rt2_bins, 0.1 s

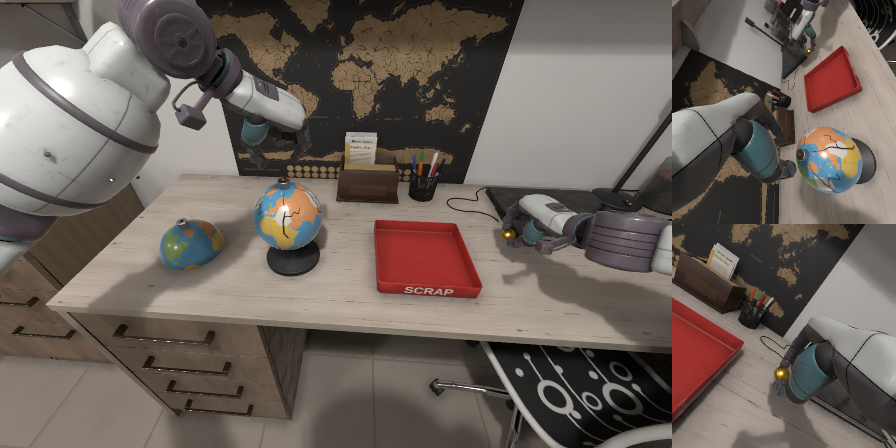R 680 -536 82, 40 -9 -91, 89 -19 41, 11, tips 23 35 153, 24 78 155, 9 56 78. L 759 3 293, 42 8 -90, -19 98 0, 26, tips 21 -26 153, 22 -90 154, 9 -54 93. Base. Camera 253 -16 527, 76 -14 -63, -18 -98 0

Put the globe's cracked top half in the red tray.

0 128 128 128 128 128 128 255 128 128 128 128 128 128 128 128 128 129 128 123 128 128 128 205 128 126 128 128 128 128 128 128 128 128 128 128
